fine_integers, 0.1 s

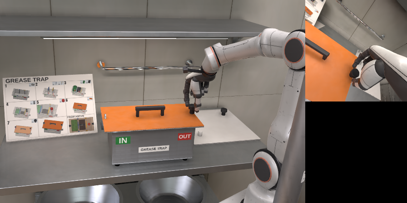R 571 -119 226, 1 0 -100, 92 -38 1, 23, tips 11 36 177, 32 95 178, 9 64 99, -14 59 88, -31 57 79. Base. Camera -352 786 761, 74 -55 -38, -58 -81 5
57104,-11855,22587,26079,17396,77,2267,1063,3556,17669,3201,9511,17823,947,6394,9893,-1364,5935,8776,-3065,5695,7943,0,0,0

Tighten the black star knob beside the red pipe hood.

57092,-11862,22582,26084,17392,74,777,-337,4656,17669,4401,8511,17823,945,6387,9897,-1367,5931,8782,-3031,5699,7953,-4,-2,-1
